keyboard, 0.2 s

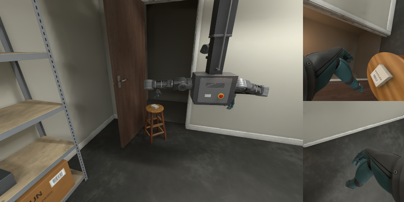R 979 733 1552, -62 76 -20, 72 65 25, 62, tips 15 8 124, 21 85 126, 4 85 125, -12 86 122. L 70 648 1731, -33 80 50, -76 9 -65, 90, tips 15 5 125, 21 -99 125, 4 -99 126, -12 -100 122. Base. Camera 1397, 0 38 92, 100 1 0

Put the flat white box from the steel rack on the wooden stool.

esc
